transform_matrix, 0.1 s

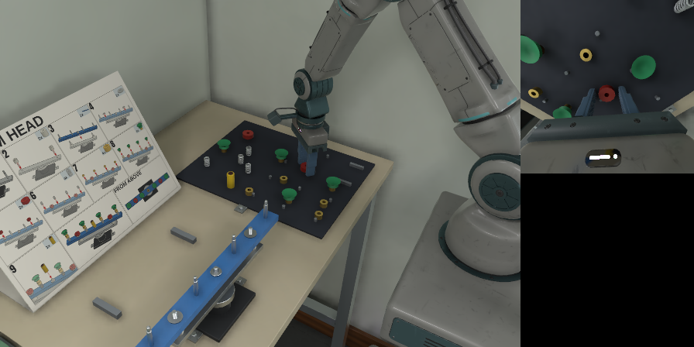R 491 -154 17, -1 0 -100, 75 -66 0, 42. Base. Camera 97 761 738, 40 -69 -60, -86 -51 2
matrix: 0.664 0.748 -0.007 0.491 0.748 -0.664 -0.002 -0.154 -0.006 -0.004 -1.000 0.017; gripper: 0.042
base: 0.000 0.000 0.000

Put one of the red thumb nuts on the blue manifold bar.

matrix: 0.664 0.748 -0.007 0.492 0.748 -0.664 -0.002 -0.154 -0.006 -0.004 -1.000 0.016; gripper: 0.002
